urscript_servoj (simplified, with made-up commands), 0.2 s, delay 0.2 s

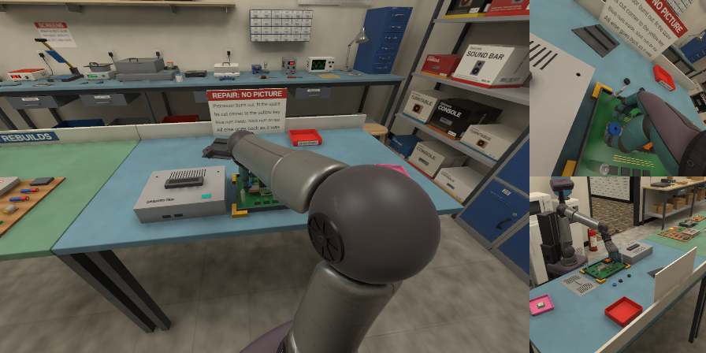R joints 22 5 23 101 -27 45 44, 532 -47 907, 0 0 -100, 87 -49 0, 33, tips 17 19 125, 24 67 125, 6 67 125, -10 40 66, -21 39 59. Torso joints 441. Base. Head -24 37. Camera 20 119 1341, 73 -32 -60, -41 -91 0
servoj([0.3839, 0.0861, 0.3933, 1.7545, -0.4751, 0.7855, 0.7605])
rq_move(168)
set_thumb([0.017, 0.019, 0.125])
set_index([0.024, 0.067, 0.125])
set_middle([0.006, 0.067, 0.125])
set_ring([-0.010, 0.040, 0.066])
set_little([-0.021, 0.039, 0.059])
set_torso([0.441])
set_base([0.000, 0.000, 0.0000])
set_head([-0.4186, 0.6486])

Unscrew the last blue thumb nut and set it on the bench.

servoj([0.4480, 0.1109, 0.3762, 1.7277, -0.3296, 0.7048, 0.4662])
rq_move(188)
set_thumb([0.013, 0.027, 0.124])
set_base([0.000, 0.000, -0.0003])
